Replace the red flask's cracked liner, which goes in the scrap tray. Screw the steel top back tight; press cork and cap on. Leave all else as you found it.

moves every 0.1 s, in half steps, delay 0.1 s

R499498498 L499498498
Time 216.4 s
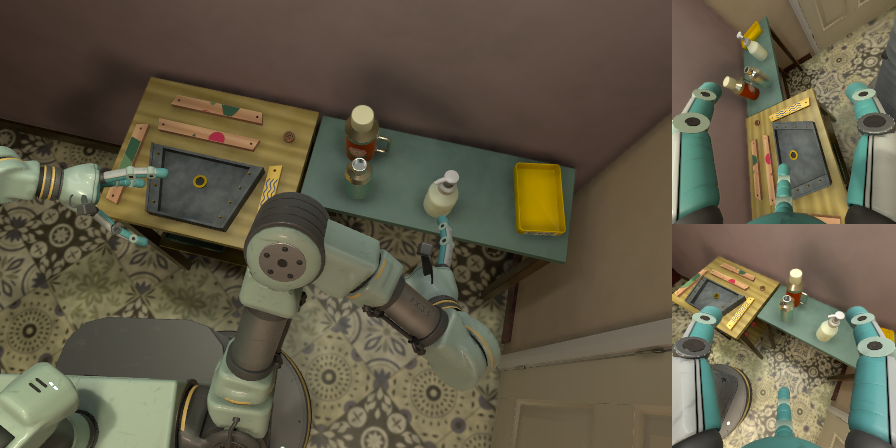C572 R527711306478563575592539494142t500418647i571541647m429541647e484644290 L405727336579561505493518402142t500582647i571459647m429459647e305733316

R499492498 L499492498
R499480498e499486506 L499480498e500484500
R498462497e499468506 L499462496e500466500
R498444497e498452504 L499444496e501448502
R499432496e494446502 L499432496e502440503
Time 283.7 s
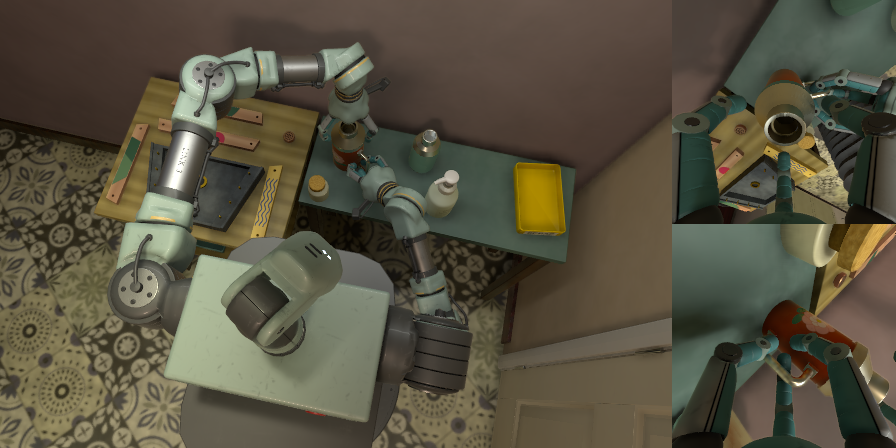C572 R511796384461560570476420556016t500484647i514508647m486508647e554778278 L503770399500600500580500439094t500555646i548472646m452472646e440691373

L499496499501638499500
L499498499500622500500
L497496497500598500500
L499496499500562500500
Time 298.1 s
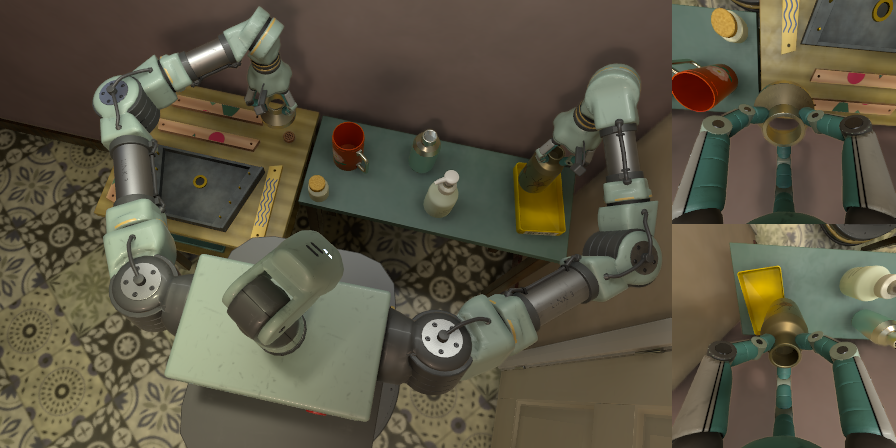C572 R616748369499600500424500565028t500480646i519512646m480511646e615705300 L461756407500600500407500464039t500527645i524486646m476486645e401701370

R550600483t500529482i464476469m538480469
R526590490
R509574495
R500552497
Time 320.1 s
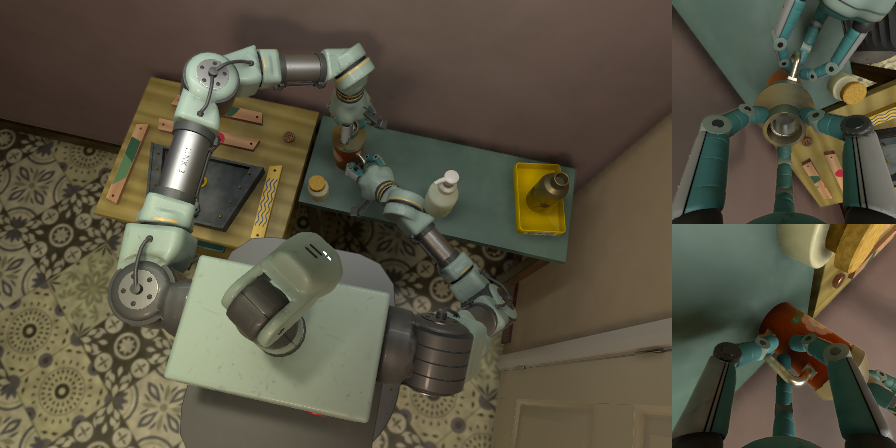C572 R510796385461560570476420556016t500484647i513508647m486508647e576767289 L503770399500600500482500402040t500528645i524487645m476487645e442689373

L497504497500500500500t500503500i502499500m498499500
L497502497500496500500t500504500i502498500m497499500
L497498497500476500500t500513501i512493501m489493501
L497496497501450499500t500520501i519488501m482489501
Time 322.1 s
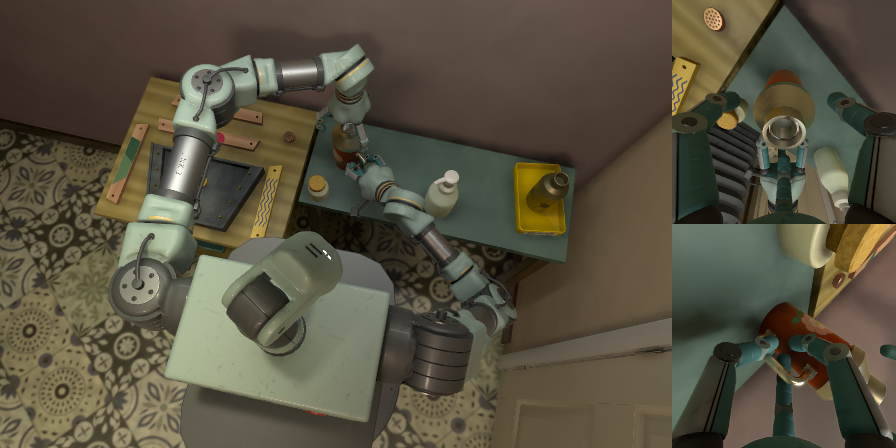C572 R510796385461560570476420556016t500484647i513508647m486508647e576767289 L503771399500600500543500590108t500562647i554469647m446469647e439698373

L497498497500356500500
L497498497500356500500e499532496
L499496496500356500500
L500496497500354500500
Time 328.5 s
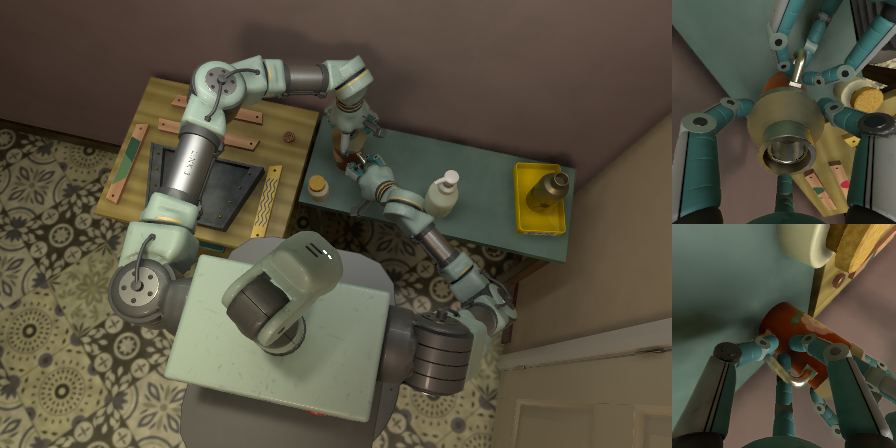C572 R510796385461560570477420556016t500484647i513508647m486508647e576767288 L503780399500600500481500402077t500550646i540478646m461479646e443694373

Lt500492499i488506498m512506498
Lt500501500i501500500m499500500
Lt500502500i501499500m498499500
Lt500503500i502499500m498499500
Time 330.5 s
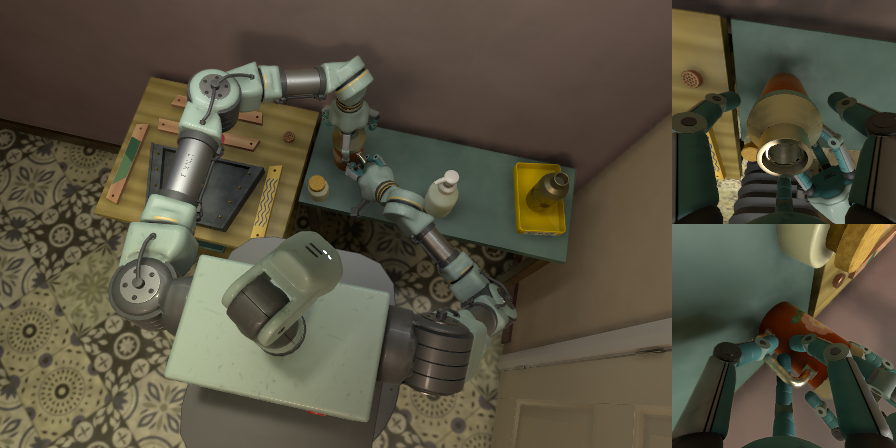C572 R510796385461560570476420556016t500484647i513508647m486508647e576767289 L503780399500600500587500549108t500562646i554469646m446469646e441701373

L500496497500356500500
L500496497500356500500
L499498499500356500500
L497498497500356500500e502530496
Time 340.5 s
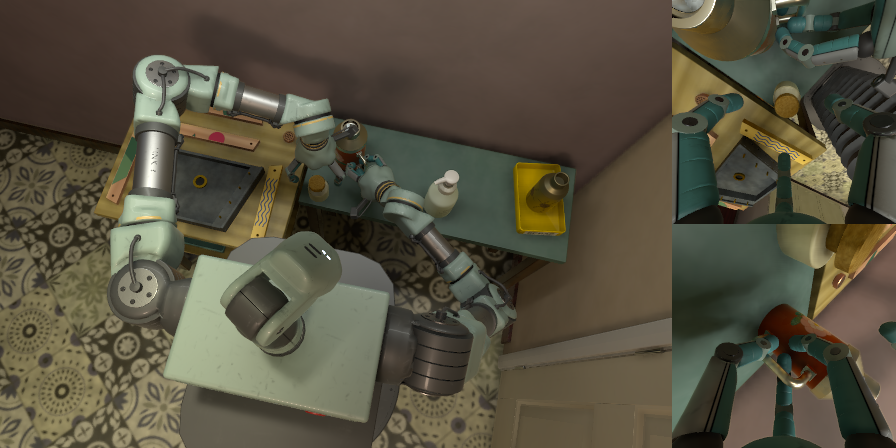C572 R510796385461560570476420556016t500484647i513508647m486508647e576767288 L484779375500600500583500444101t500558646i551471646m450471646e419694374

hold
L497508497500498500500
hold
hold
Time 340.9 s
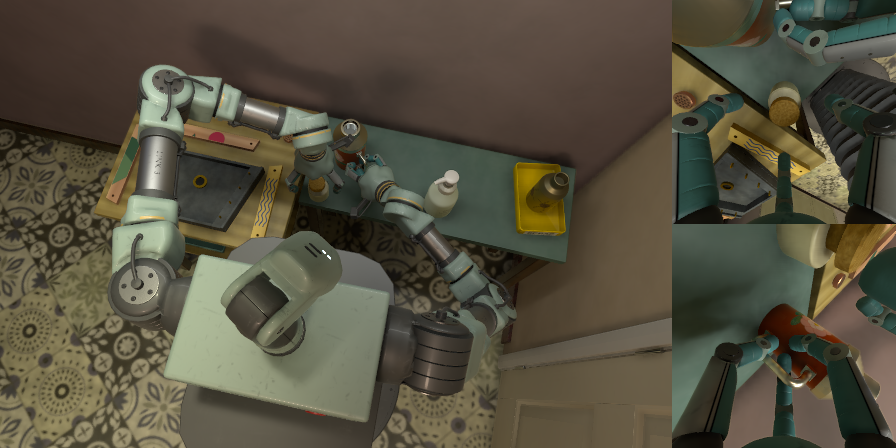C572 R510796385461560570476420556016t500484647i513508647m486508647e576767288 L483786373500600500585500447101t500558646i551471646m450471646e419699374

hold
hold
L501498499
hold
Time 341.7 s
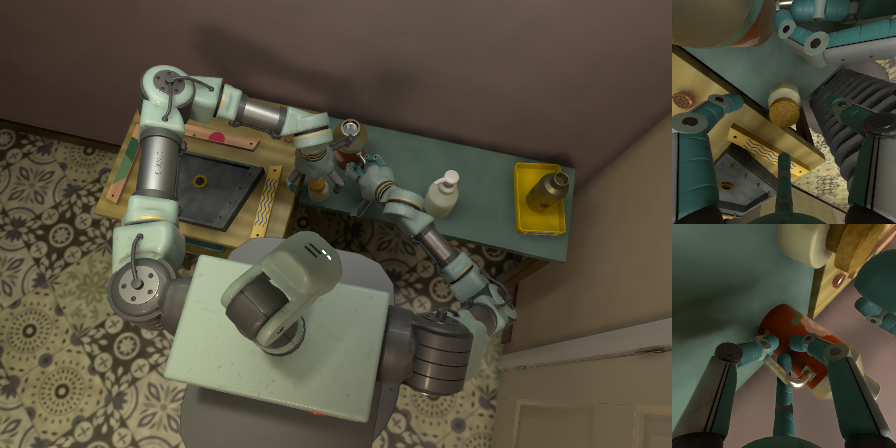C572 R510796385461560570476420556016t500484647i513508647m486508647e576767288 L484786373500600500585500447101t500558646i551471646m450471646e420699374

L500512497t500488500i489506500m511506500
L499520499i489506500m511506500
L500524500t500494500i489506500m511506500
L500524500501500499500t500490500i491505500m504502500
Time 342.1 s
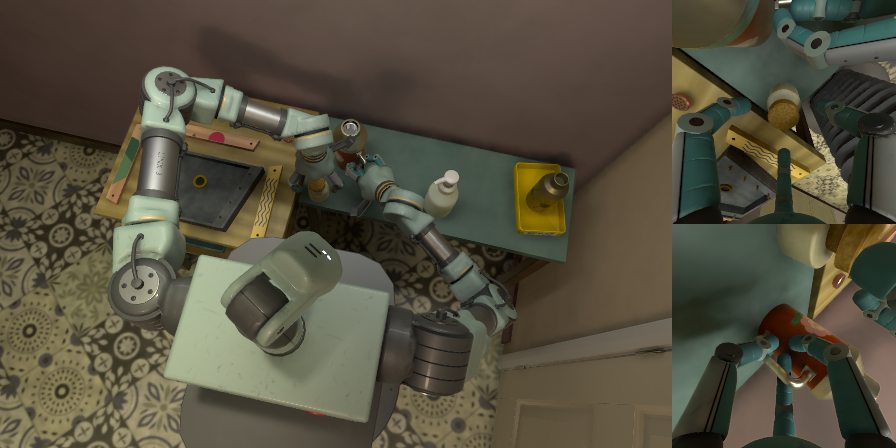C572 R510796385461560570476420556016t500484647i513508647m486508647e576767288 L484788373500600500585500447080t500548646i542476646m459476646e420700374

L499522499t500496500i496502500m504502500
Lt500496500i497502500m503502500
Lt500498500i496502500m505503500
Lt500488498i485509496m515509496
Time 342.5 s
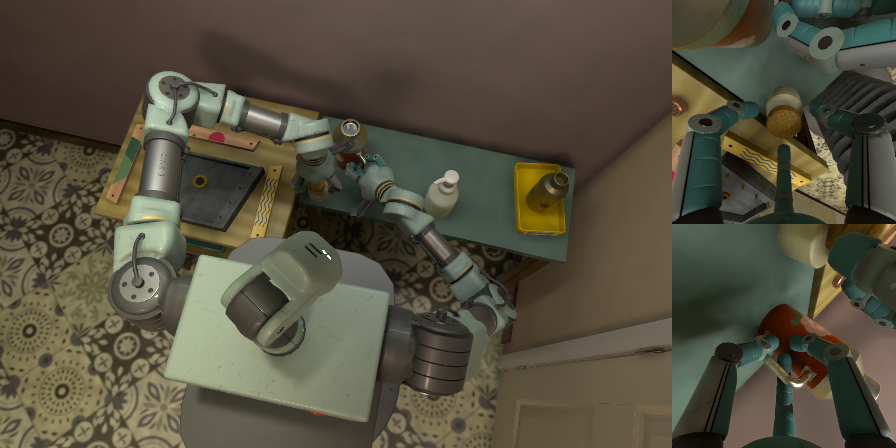C572 R510796385461560570476420556016t500484647i513508647m486508647e576767288 L484792373500600500585500447065t500541646i535480646m465480647e420703373

Lt500497500i497502500m504502500
Lt500501501i503498501m497498501
hold
Lt500497501i497502501m503502501
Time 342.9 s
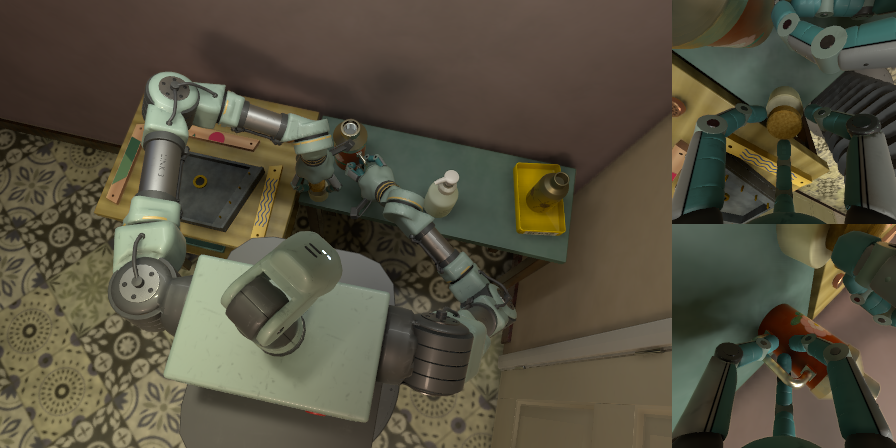C572 R510796385461560570476420556016t500484647i513508647m486508647e576767288 L484792373500600500585500447052t500536646i528484646m471483646e420703373

Lt500488500i490506500m510506500
Lt500487500m511506500
Lt500490500i493504500
Lt500491496i488507495m512507494
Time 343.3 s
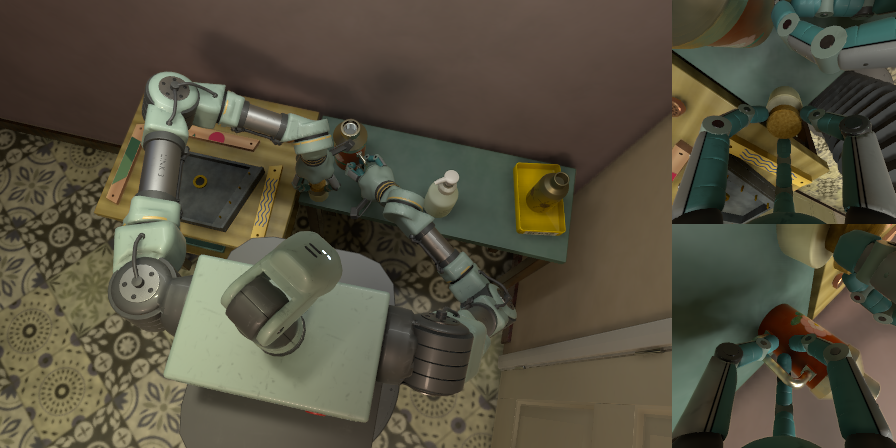C572 R510796385461560570476420556016t500484647i513508647m486508647e576767288 L484792373500600500585500447040t500528647i524486647m476486647e420703373

Lt500480489i473516484m527516483
Lt500470482i462522471m538523471
Lt500469482
L500496497t500470484m537521473
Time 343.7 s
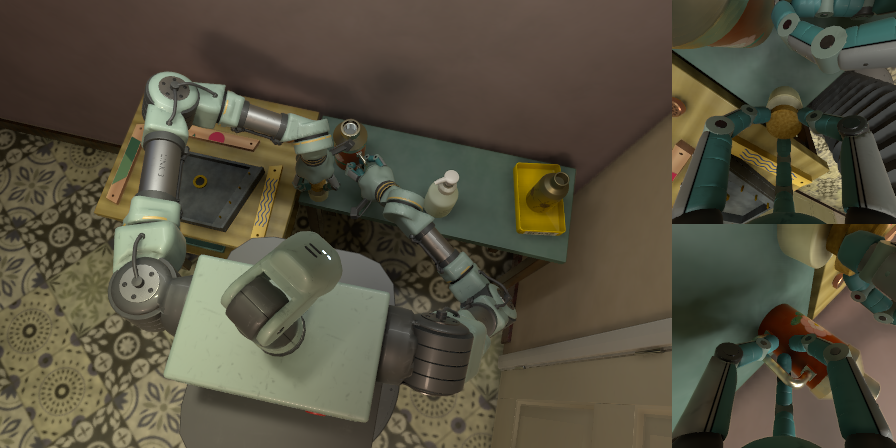C572 R510796385461560570476420556016t500484647i513508647m486508647e576767288 L484792373500600500585500447035t500526646i523488646m478487646e420703373

L500486497500498500500t500471484
L501472499500494500500
L501452501500484500500
L503438503499472499500
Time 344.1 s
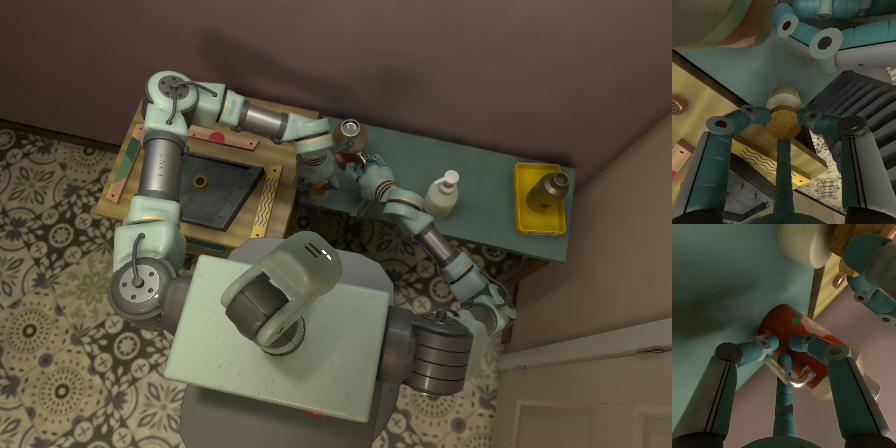C572 R510796385461560570476420556016t500484647i513508647m486508647e576767288 L484791373500600500586500448035t500525645i522487646m478487646e420702373

L505428506499462499500
L510422510500456500500
L514420517500454500500
L519422523500452500500
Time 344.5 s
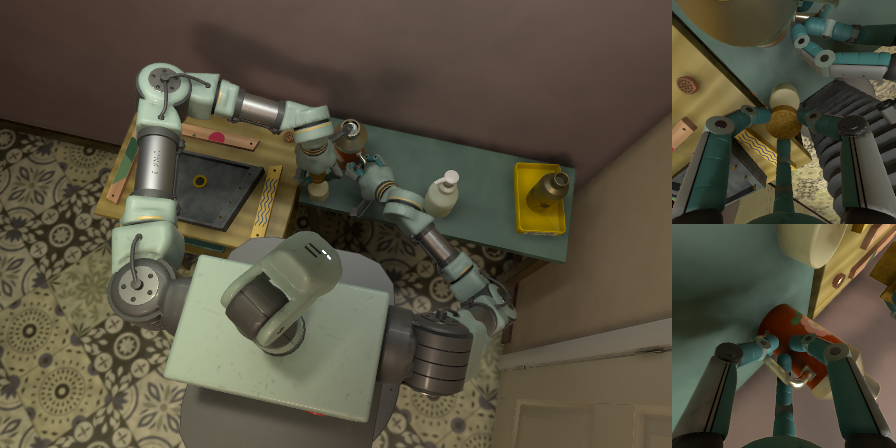C572 R510796385461560570476420556016t500484647i513508647m486508647e576767288 L485780375501600500594499465035t500525645i522487646m478487646e419696374

L524426529500452500500
L529430534500452500500
L533434538500452500500
L535438541500454500500
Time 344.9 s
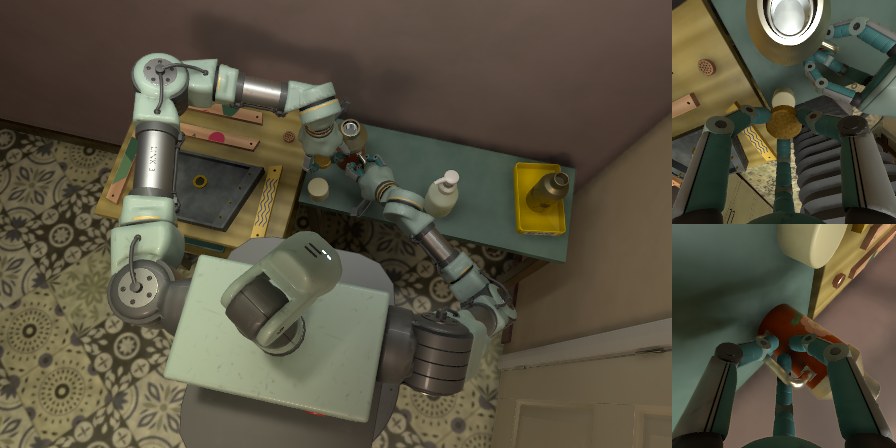C572 R510796385461560570476420556016t500484647i513508647m486508647e576767288 L488768379500600500600500492035t500525645i522487646m478487646e421690374

L538446547500454500500
L542452551500454500500
L545460554500452500500i462520472
L546470555500452500500
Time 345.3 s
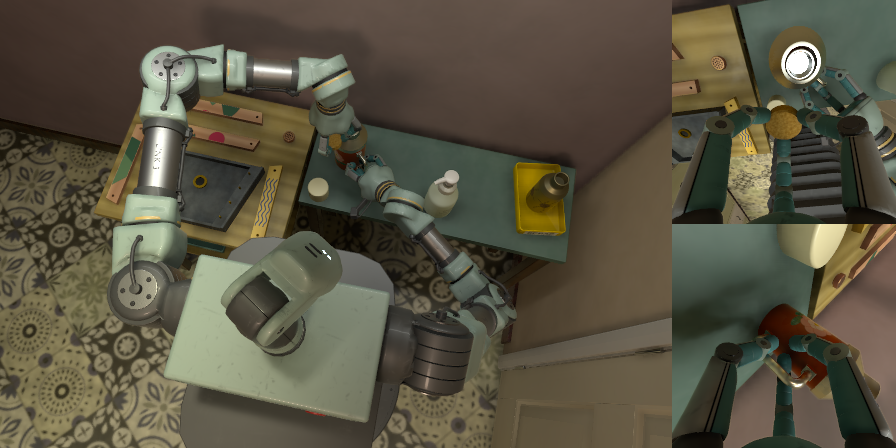C572 R510796385461560570476420556016t500484647i513508647m486508647e576767288 L495759387500600500598500519035t500525645i522487646m478487646e427686374

L545484554500454500500
L539500548500458500500
L527516532501470499500
L516524518501480499500
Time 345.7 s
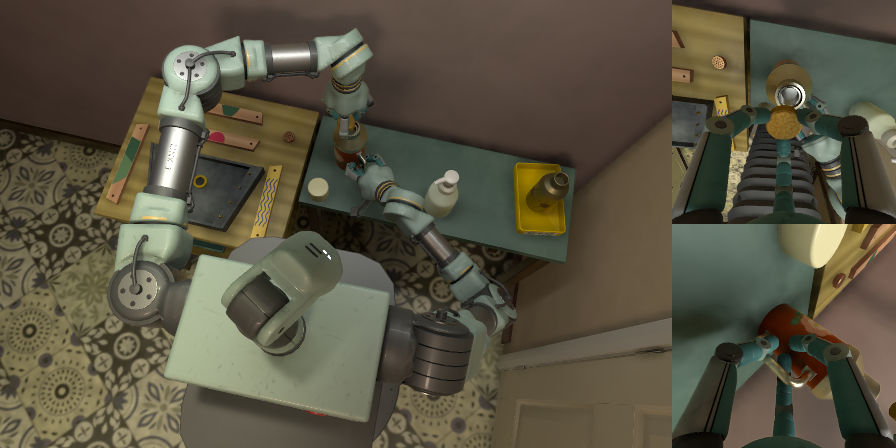C572 R510796385461560570476420556016t500484647i513508647m486508647e576767288 L502756396500600499590500544035t500525645i522487646m478487646e437686374

L505518506
hold
hold
hold
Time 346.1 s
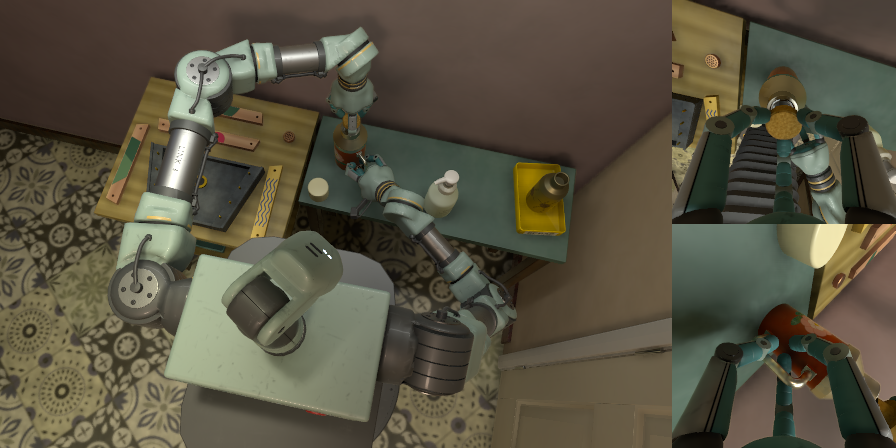C572 R510796385461560570476420556016t500484647i513508647m486508647e576767288 L505759399500600500586500552035t500525645i522487646m478487646e440688373

hold
hold
L497498497
L496498498
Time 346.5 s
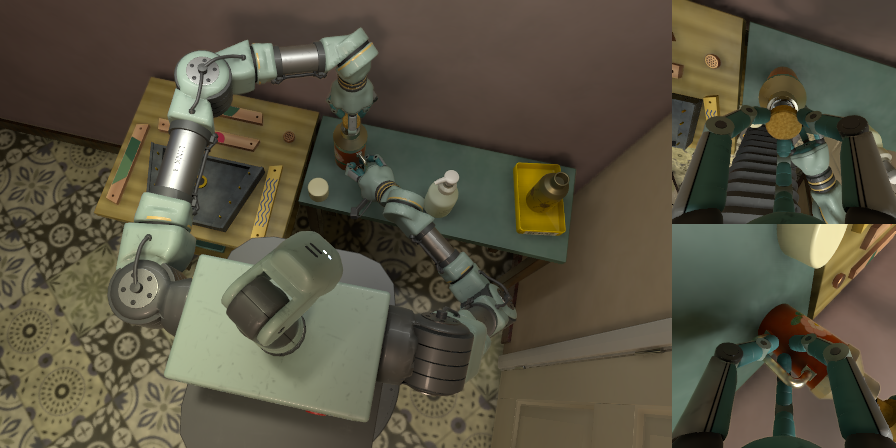C572 R510796385461560570476420556016t500484647i513508647m486508647e576767288 L505759399501600500586500552035t500525645i522487646m478487646e440688373

hold
hold
L497498497
hold
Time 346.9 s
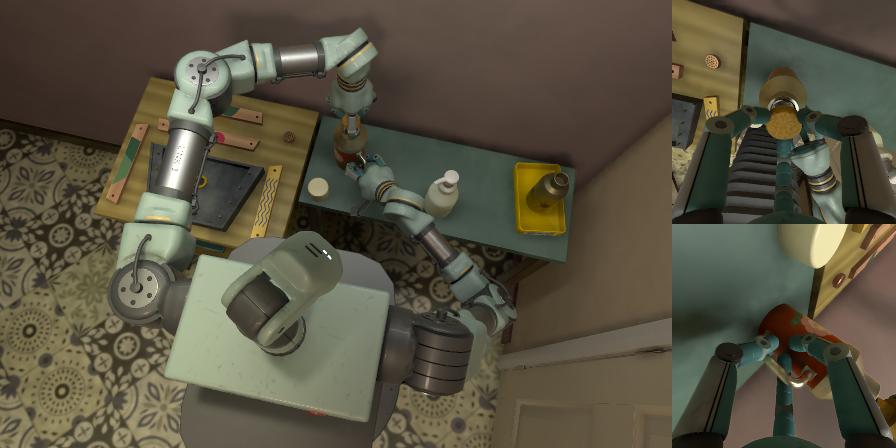C572 R510796385461560570476420556016t500484647i513508647m486508647e576767288 L505759399501600500586500552035t500525645i522487646m478487646e439689373

hold
L497506497
L497516497
L497524497
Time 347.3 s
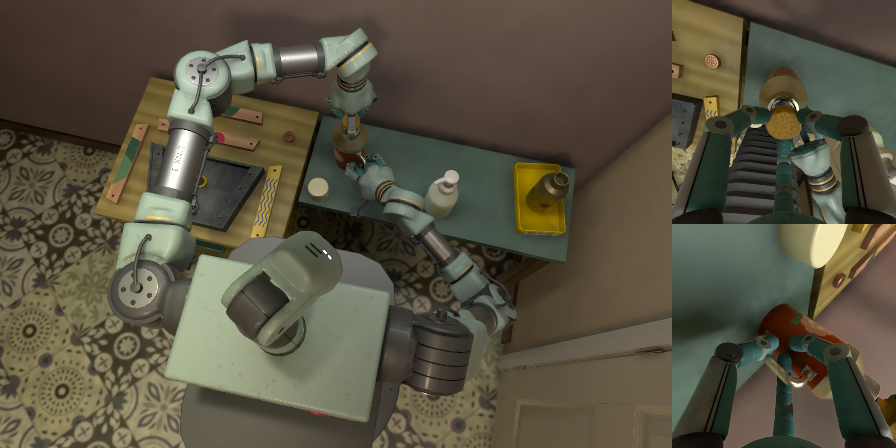C572 R510796385461560570476420556016t500484647i513508647m486508647e576767288 L504760399501600500586500552035t500525645i522487646m478487646e439689373

L497524497501500501500
L497516497
hold
Lt500472485i461520471
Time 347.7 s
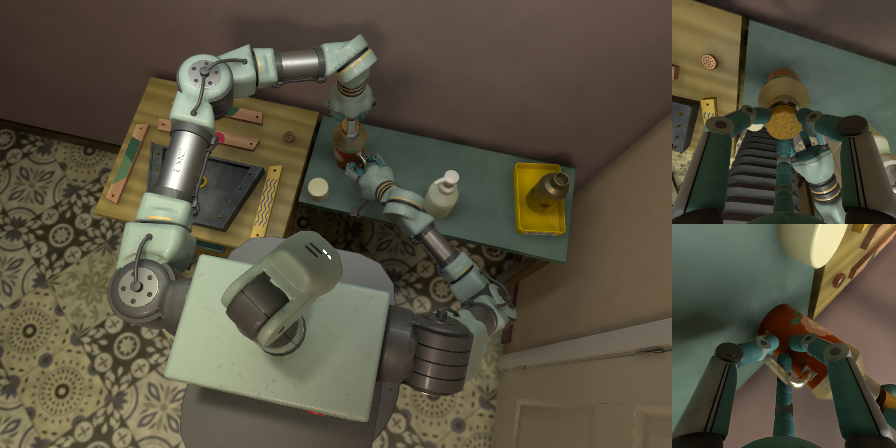C572 R510796385461560570476420556016t500484647i513508647m486508647e576767288 L504764399500600500586500552035t500525645i522487646m478487646e440691373

hold
hold
L499504499
L499510499
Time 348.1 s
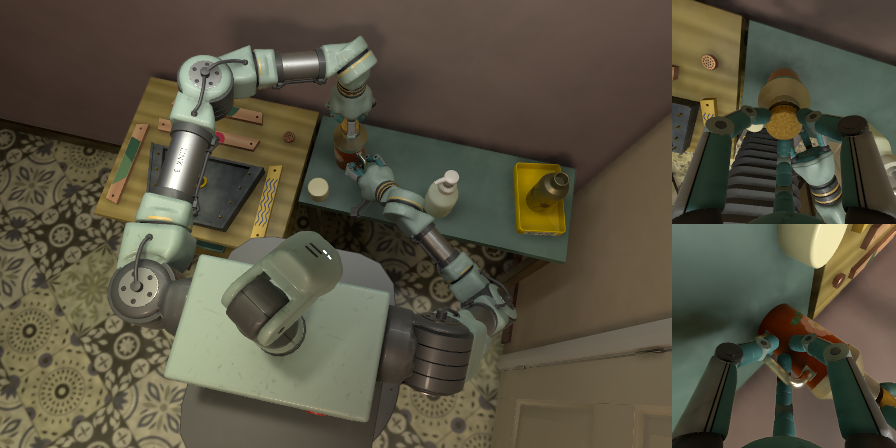C572 R510796385461560570476420556016t500484647i513508647m486508647e576767288 L504764399500600500586500552035t500525645i522487646m478487646e440691373

L499516499
L499518499m538520472
L497522497
L497526497
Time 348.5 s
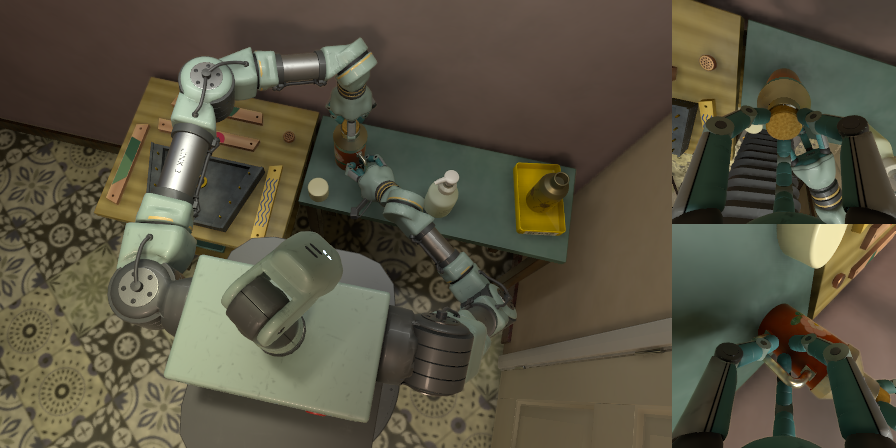C572 R510796385461560570476420556016t500484647i513508647m486508647e576767288 L504766399500600501586500552035t500525645i522487645m478487646e440692373

L497532497
L497538497t500471484i464521474m537521473
L497538497
hold
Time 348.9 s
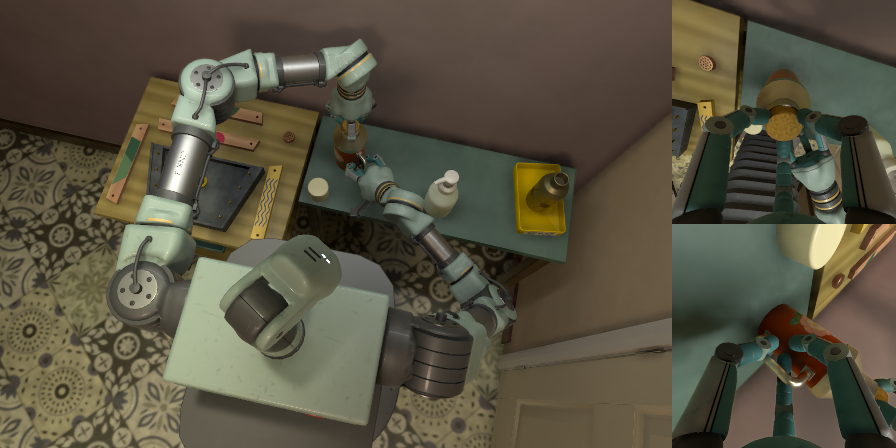C572 R510795385461560570476420556016t500484647i513508647m486508647e576767289 L504766399500600501586499552035t500524645i522487645m478487645e440693373

L499500501500500500500
hold
hold
hold
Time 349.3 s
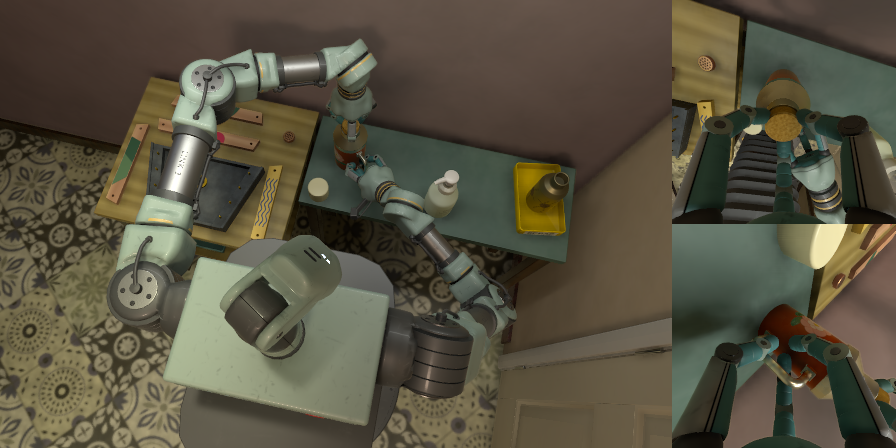C572 R510796385461560570476420556016t500484647i513508647m486508647e576767289 L505766399500600501585499552035t500524645i522487645m478487645e440693373

hold
hold
L499500499
L499498499
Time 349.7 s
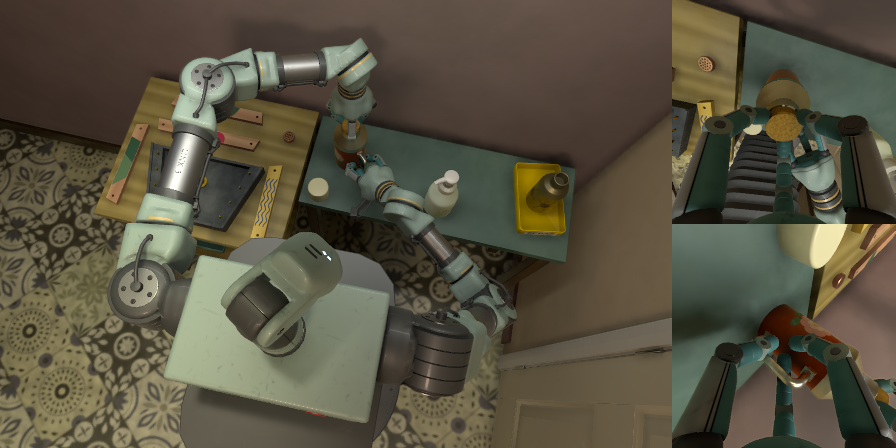C572 R510796385461560570476420556016t500484647i513508647m486508647e576767289 L505766399500600501585499552035t500524645i522487645m478487645e440693373

L499494499
L499490499
hold
hold
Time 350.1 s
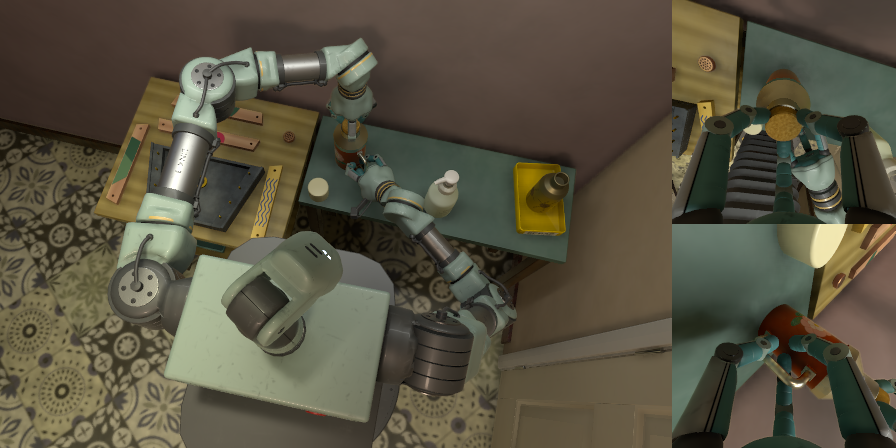C572 R510796385461560570476420556016t500484647i513508647m486508647e576767289 L505766399500600501586499552035t500524645i522487645m478487645e440693373

hold
hold
hold
R499498499 L497498497t500477488i469518480m531518480
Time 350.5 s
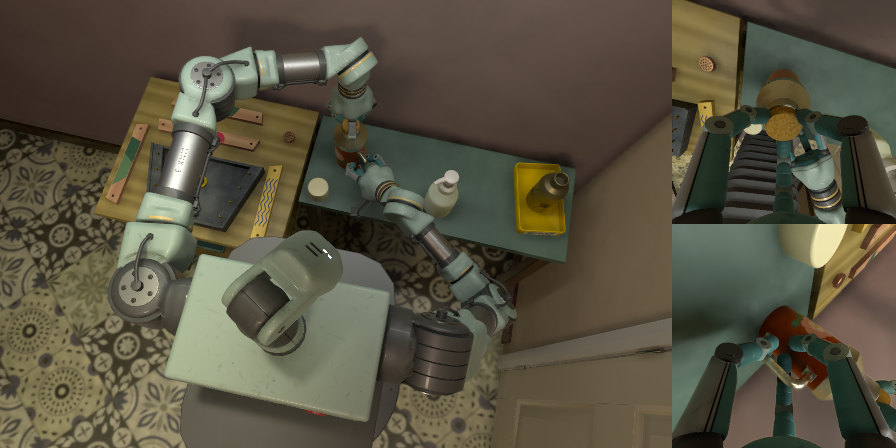C572 R510796385461560570476420556016t500484647i513508647m486508647e576767288 L505766399500600501585499552035t500524645i522487645m478487645e440692373

L497502497t500491497i487508495m513508495
Lt500501500i500500501m500500501
Lt500501500i501499500m499499500
Lt500502499i502498499m498498499
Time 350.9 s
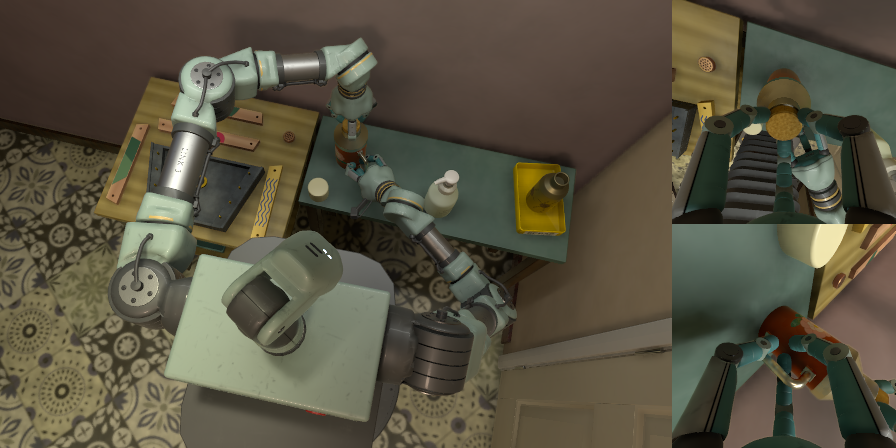C572 R510796385461560570476420556016t500484647i513508647m486508647e576767288 L505766399500600501585499552038t500527646i524487646m476487646e440692373

Lt500503499i503498499m497498499
L499496499t500512500i511493500m489493500
L499490499t500518501i513492501m487493501
L499476499t500512502i510494501m490494501
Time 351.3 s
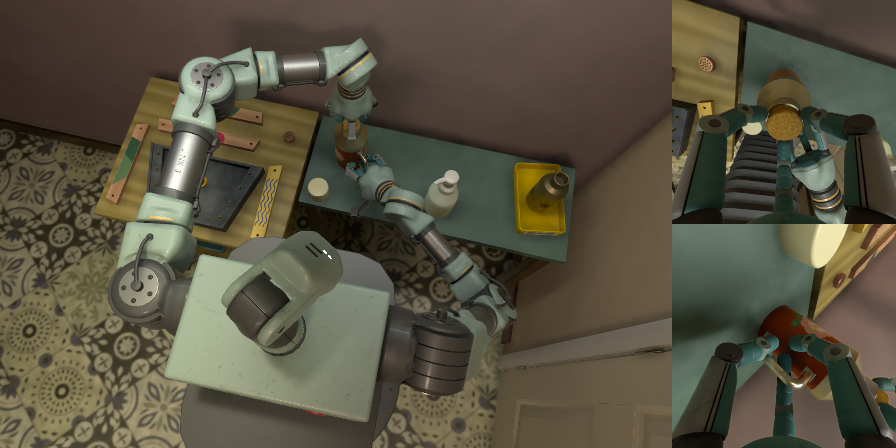C572 R510796385461560570476420556016t500484647i513508647m486508647e576767288 L505766399500600501585499552048t500532645i528484646m472484646e440693373

L497464494500498500500t500505501
L488452484500486500500
L476448471500474500500
L461454455500462500500
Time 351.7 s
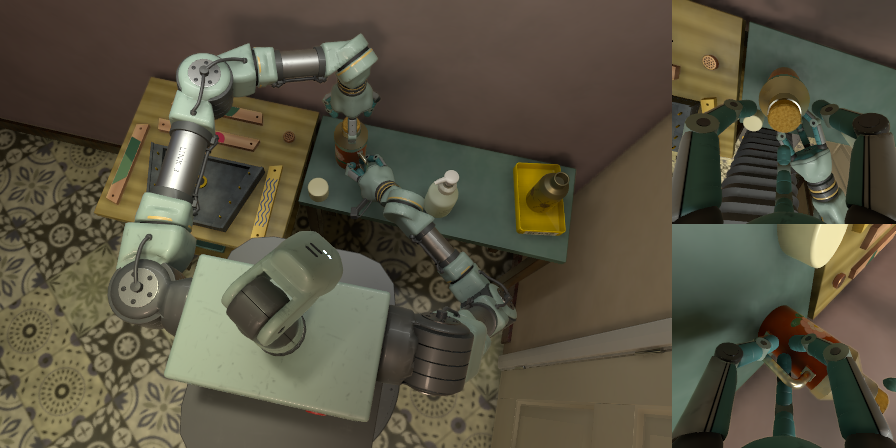C572 R510796385461560570476420556016t500484647i513508647m486508647e576767288 L504762399500600501585499553071t500544647i538478647m463478646e439690373

L450472440499456499500
L443494433499454499500
L443514430499454499500
L446534433499452501500
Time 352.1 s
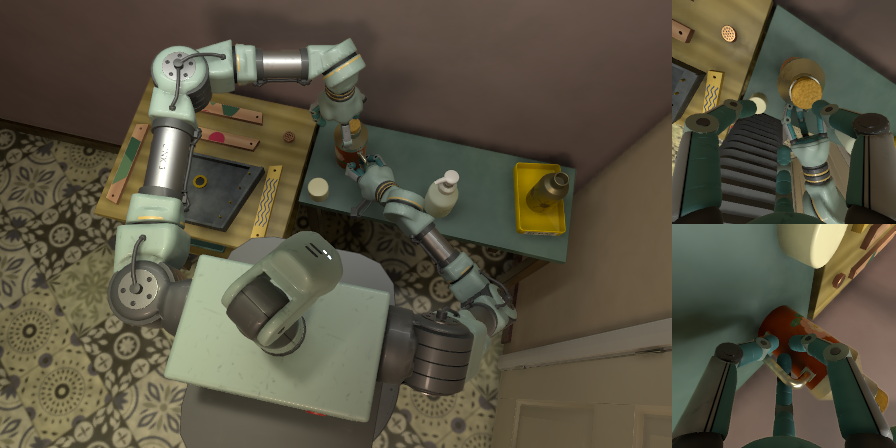C572 R510796385461560570476420556016t500484647i513508647m486508647e576767288 L497756391501600501570499571071t500544647i538478647m463478646e429686374

L451548439499452501500
L458562446499452501500
L465570456499452499500
L472578464499452499500
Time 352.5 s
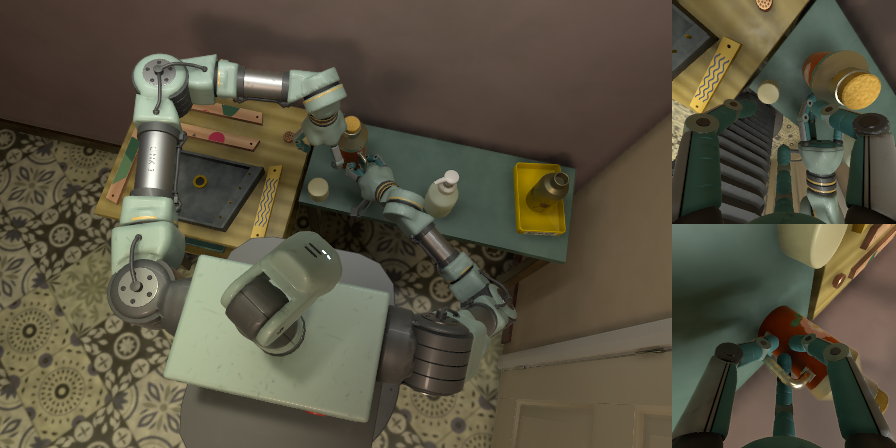C572 R510796385461560570476420556016t500484647i513508647m486508647e576767288 L489763380500600501548499588071t500544647i538478647m463478646e420693374

L476584471499452499500
L481588477499454501500
L486588483499454501500
L491586487500456500500
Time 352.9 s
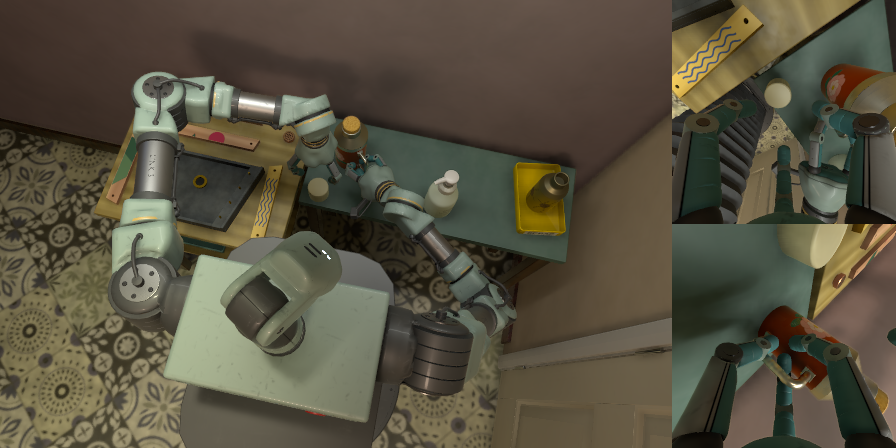C572 R510796385461560570476420556016t500484647i513508647m486508647e576767288 L485777375501600500523500597071t500544647i538478647m463478646e416704373

L493580490500458500500
L496564493500466500500
L496546496500476500500
L499524499500486500500
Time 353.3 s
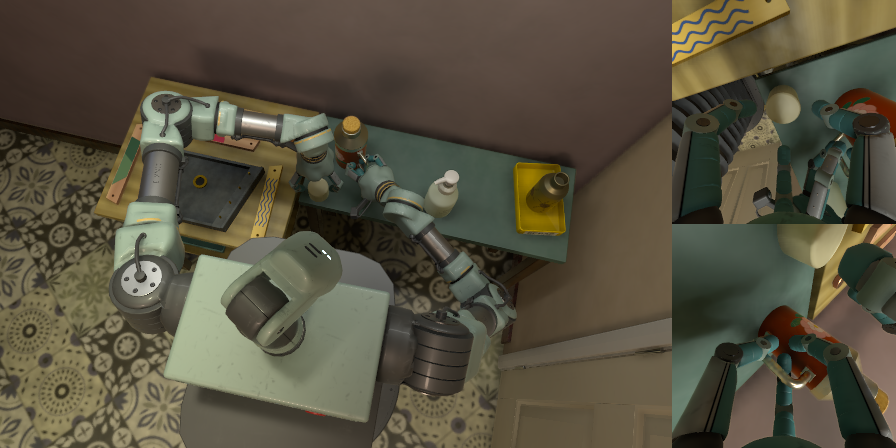C572 R510796385461560570476420556016t500484647i513508647m486508647e576767288 L484791374500600500499500600071t500544647i538478647m463478646e416715370

hold
hold
hold
L500508497
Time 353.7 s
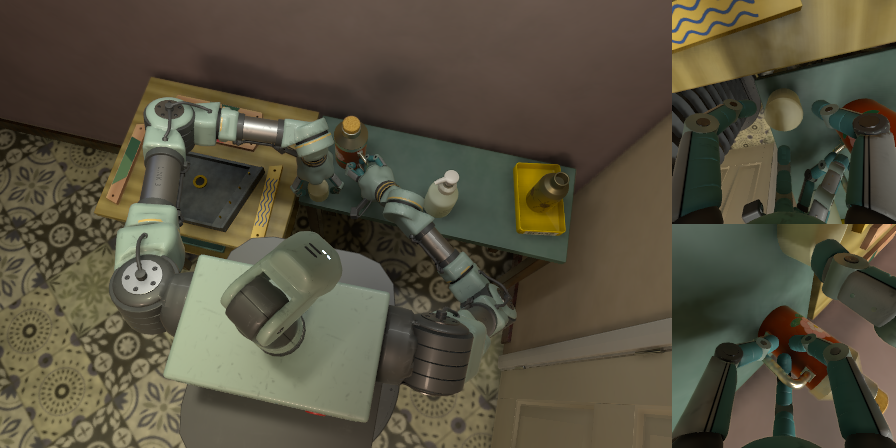C572 R510796385461560570476420556016t500484647i513508647m486508647e576767288 L484795374500600500493500600071t500544647i538478647m463478646e416718369

L499518496
L499536496
L500544497503500500500
L500544497
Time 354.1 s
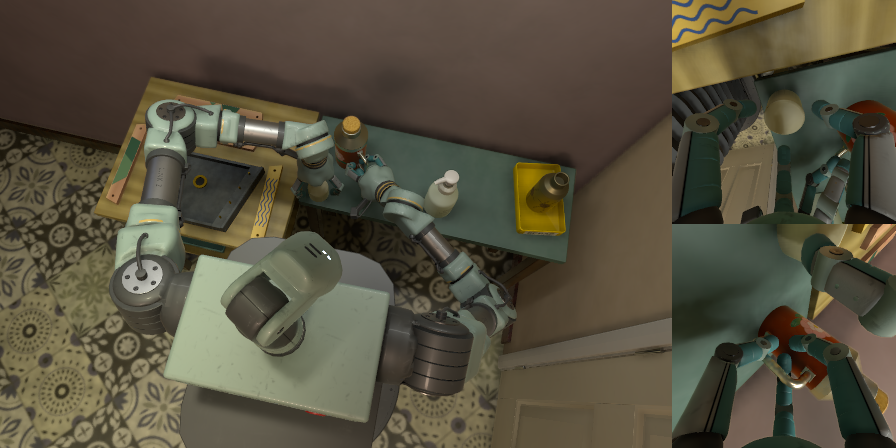C572 R510796385461560570476420556016t500484647i513508647m486508647e576767288 L484797373500600499493501600071t500544647i538478647m463478646e416720369

L500536497
L500522500
hold
L499502499
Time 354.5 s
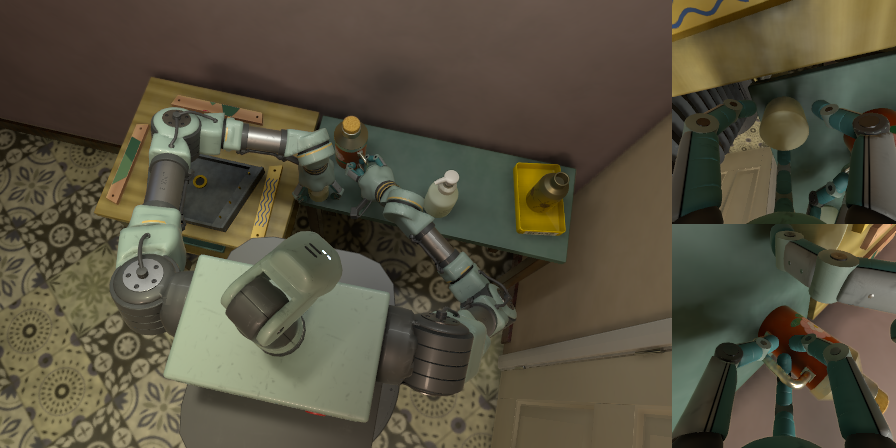C572 R510796385461560570476420556016t500484647i513508647m486508647e576767288 L484804373500600500493499600071t500544647i538478647m463478646e417724368

hold
hold
Lt500492500i493504500m507504500
Lt500488500i489506500m510506500
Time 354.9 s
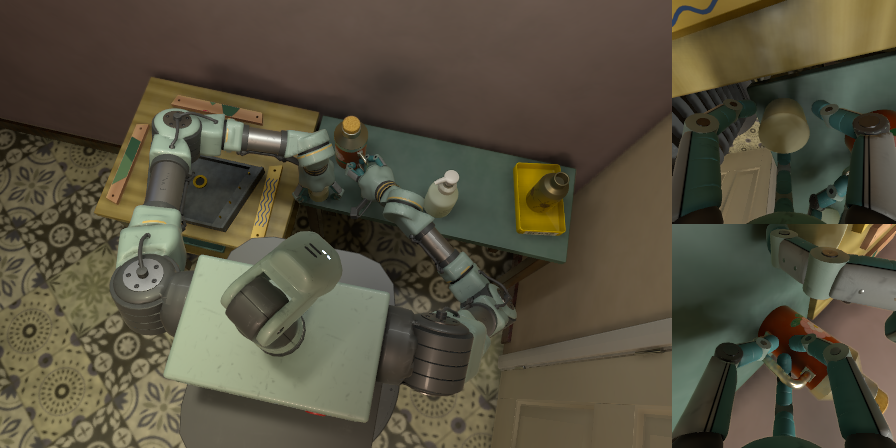C572 R510796385461560570476420556016t500484647i513508647m486508647e576767288 L484805373500600501493499600071t500544647i538478647m463478646e417724367

Lt500488500i489506500m510506500
Lt500492500m507504500
Lt500491497i488507496m511507496
Lt500479491i474516486m526515486
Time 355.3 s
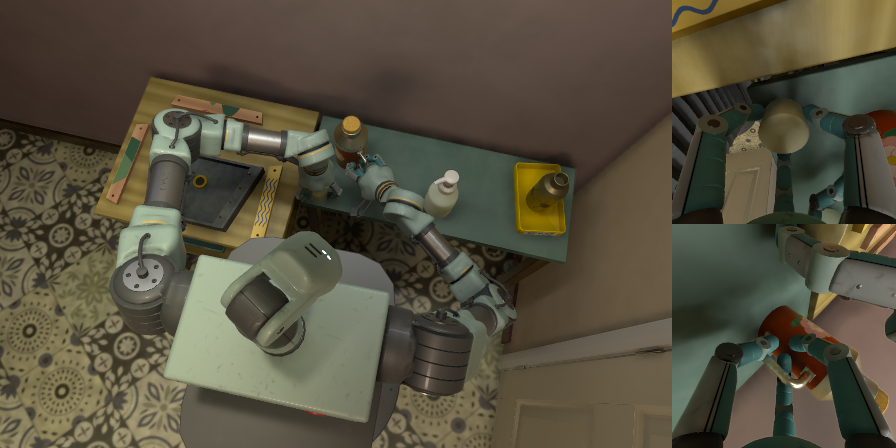C572 R510796385461560570476420556016t500484647i513508647m486508647e576767288 L484805373500600501493499600050t500533647i529483647m471483647e417724367

Lt500469484i462522474m538522475
Lt500469484i462522474
L500490497i463522475
L500476497t500470485
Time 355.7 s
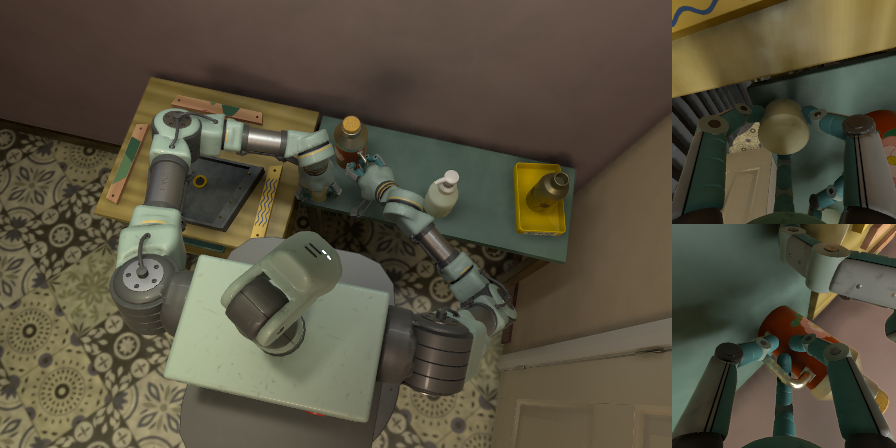C572 R510796385461560570476420556016t500484647i513508647m486508647e576767288 L484805373500600501493499600046t500530646i527484646m473484645e417724367

L500450500
L503420503
L507394507
L511376512
